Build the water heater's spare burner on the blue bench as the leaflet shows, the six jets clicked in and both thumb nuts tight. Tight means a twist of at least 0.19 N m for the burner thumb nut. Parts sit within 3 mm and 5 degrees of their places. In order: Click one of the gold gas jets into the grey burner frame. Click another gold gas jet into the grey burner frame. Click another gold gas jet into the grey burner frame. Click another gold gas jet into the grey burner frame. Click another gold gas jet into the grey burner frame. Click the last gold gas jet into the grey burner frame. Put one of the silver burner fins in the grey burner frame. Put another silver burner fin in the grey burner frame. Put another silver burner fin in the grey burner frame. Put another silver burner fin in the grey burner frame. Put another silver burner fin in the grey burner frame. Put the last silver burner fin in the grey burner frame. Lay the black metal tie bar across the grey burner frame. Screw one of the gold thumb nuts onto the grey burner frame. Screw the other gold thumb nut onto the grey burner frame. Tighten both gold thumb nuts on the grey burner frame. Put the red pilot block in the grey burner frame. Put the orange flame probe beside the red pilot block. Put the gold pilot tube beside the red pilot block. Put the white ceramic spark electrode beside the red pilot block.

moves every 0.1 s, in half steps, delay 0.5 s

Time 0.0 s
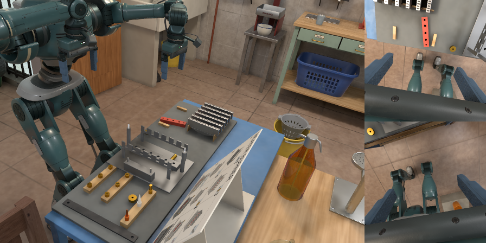C534 R429617480499600500447500415110e376573429 L505629526500600500448500415110e502586600

hold
B503498501
B511491503
B521483505
B529476507
B534472509
B537470510
B535472509
B530476508
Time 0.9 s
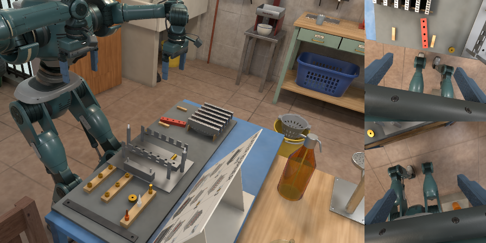C534 R431617476499600500448499414110e380573423 L508629522500600500448500414110e503586596

B522483506
B511491503
hold
hold
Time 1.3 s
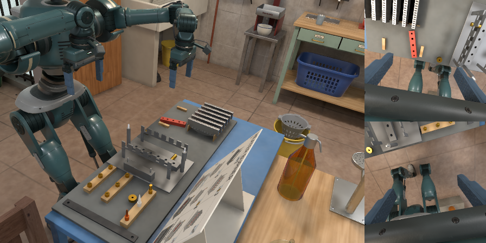C534 R440617458499600500451500413110e390573405 L515629507500600500451500413110e509586580

hold
hold
hold
hold
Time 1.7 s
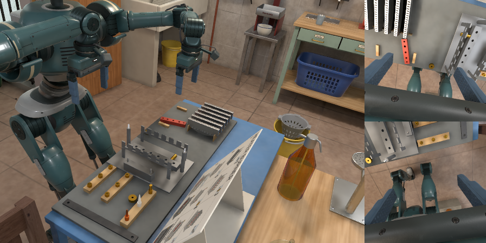C534 R444617451499600500452500413110e394573397 L519629501500600501452500412110e511586574

R501516492500500500460 L508514503500500500460
R502534480500500500460 L521530506500500500460
R503558466500500500460 L533548509500500500460
R504574457500500500460 L541562513500500500460
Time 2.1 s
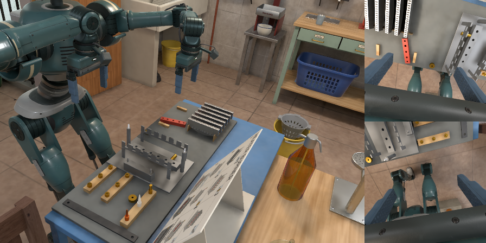C534 R444617451499600500451500413110e394573398 L518629501500600500452500412110e511586575

R506586449500500500460 L550574516500500500460
R507592445500500498460e465544487 L554578517500500500460
R505594445500500498460 L554578517500500500460
R506592447498500500460 L552578518500500498460
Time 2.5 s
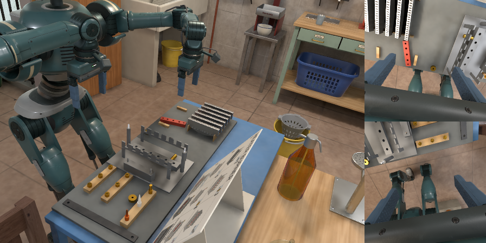C534 R444624447499600500452500413091e392577396 L522635502500600500452500412092e511589576

R507594445 L545580514500500498466
R508594447 L537578511
R504592453500500498500 L523562506
R503588462e494526499 L508544503
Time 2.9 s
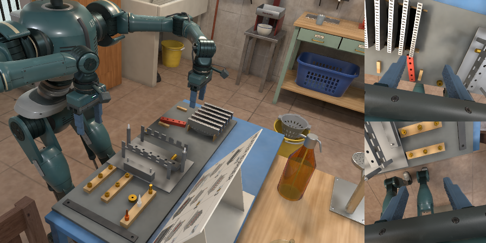C534 R445644436499600500452500413055e385588393 L533652506499600501452500412056e512597577

R502572474e502518502 L502524502
R503552488e508514501
R502528498
hold
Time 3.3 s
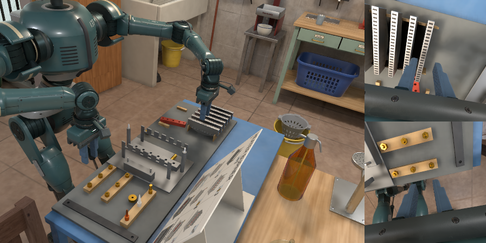C534 R446665425499600500452499413024e381596392 L541668508500600501452500413022e512604576

hold
hold
hold
hold
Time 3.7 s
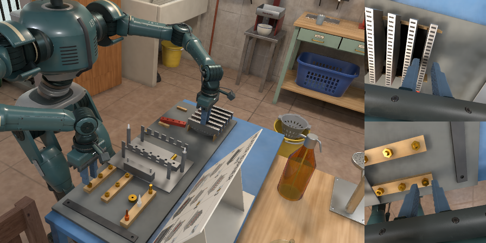C534 R446677421499600500452499412024e382599392 L542671509500600501452501413022e511606576

R498512500
R496524502
R496528502
R498524500
R500514500
R500504500
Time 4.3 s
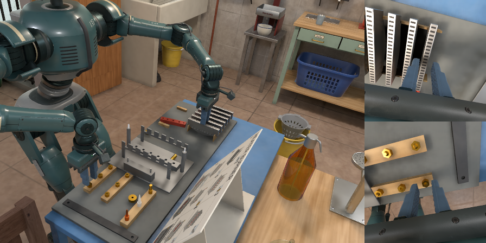C534 R446677421499600500452499413024e382600392 L542671509500600501452501412022e511605576

hold
R500500500500500500476
hold
hold
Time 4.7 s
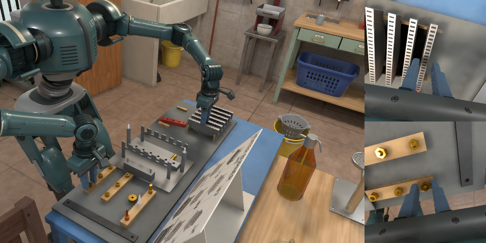C534 R446682421499600500452499413024e383602392 L542671509500600501452501412022e511605576

hold
R500496500
R500480500
R502460504
R514444523500506500500
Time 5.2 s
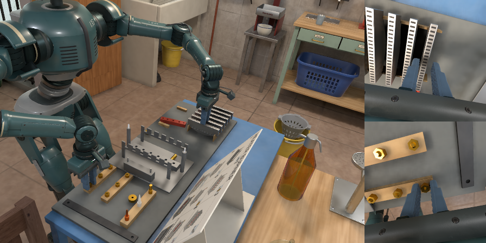C534 R446682422499600500452499413013e383602392 L542671509500600501452501412022e511605576

R528440548502514500500
R542450569500520500500e567480508
R549464584500526500500e592482516
R552470590500526502500e600484524
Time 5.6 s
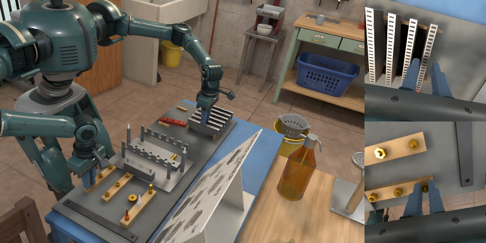C534 R446679422499600500452499413012e382600392 L542671509500600501452501412022e511605576

R554470592502526500500
R554472592502528500500
R552476590502528500500
R554484590502530500500
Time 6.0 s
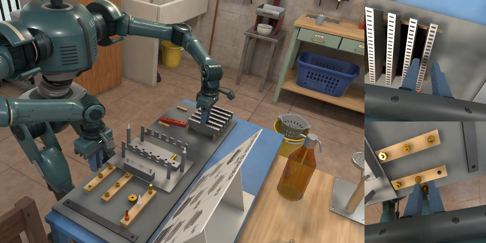C534 R453668433499600499442499419012e396596393 L542671509500600501452501412022e511606576

R552502586502530500500e585500559
R540536569500522498500
R528562550500512498500
R516564527
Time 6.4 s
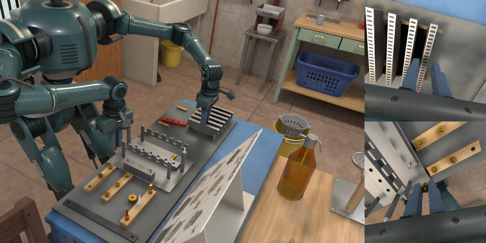C534 R465662452499600500426499433012e417594401 L542671509500600501452501412022e511605576

R507552509
R500530502
hold
hold
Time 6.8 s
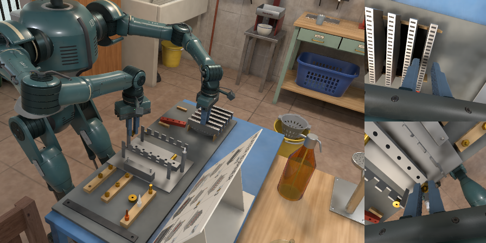C534 R475666469499600499415499447012e432598412 L542671509500600501452501412022e511605576

R500500500
hold
R502504496
R501508492
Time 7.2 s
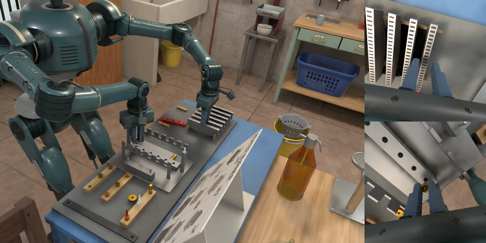C534 R476675471499600500415499448012e433602414 L542671509500600501452501412022e511605576

R501510494
R502512498
R500516500
R500520500
R500522500
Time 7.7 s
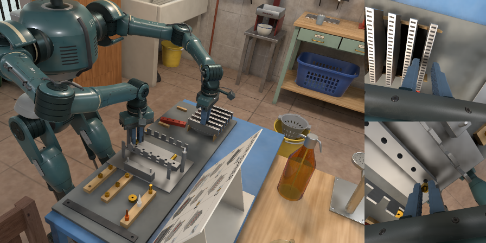C534 R476676470499600500415499448012e433602414 L542671509500600501452501412022e511605576

R500522500
R500522500
R500520500
hold
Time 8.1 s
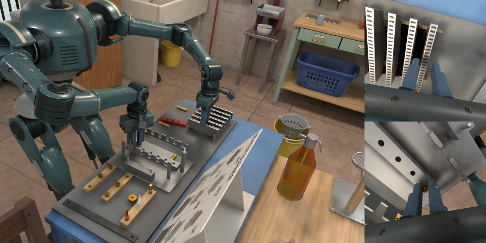C534 R477679470499600500415499448012e433604414 L542671509500600501452501412022e511605576

hold
R500510500
R500500500
R500498500
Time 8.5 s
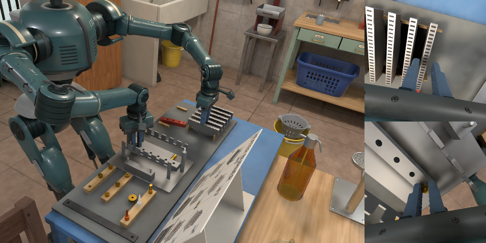C534 R477680470499600499415499448013e433604414 L541671509500600501452501412022e511605576

R500496500
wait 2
R500496500500500500510
R500496500500500500507
hold
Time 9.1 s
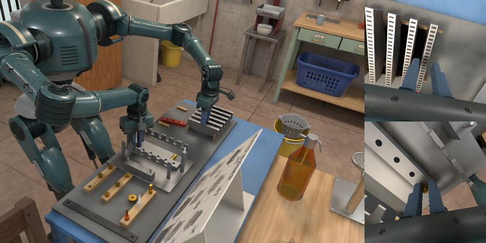C534 R477680470499600499415499448012e433604414 L542671509500600501452501412022e511605576

hold
R500498500
R500478500
R498456496
R491436487
